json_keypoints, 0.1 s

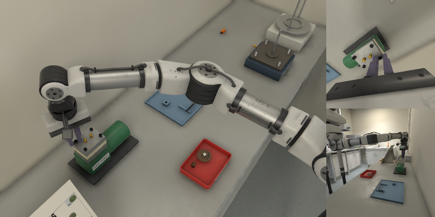R 861 247 146, -1 -1 -100, 40 91 -1, 14. Base. Camera 379 533 866, 36 -55 -75, -82 -57 3
{"arm": {"points": [862.5, 248.1, 265.9, 854.1, 231.6, 146.0, 868.1, 263.1, 145.7]}, "base": [0.0, 0.0, 0.000]}

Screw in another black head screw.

{"arm": {"points": [862.3, 247.0, 265.7, 863.7, 229.7, 145.7, 858.7, 263.8, 145.7]}}
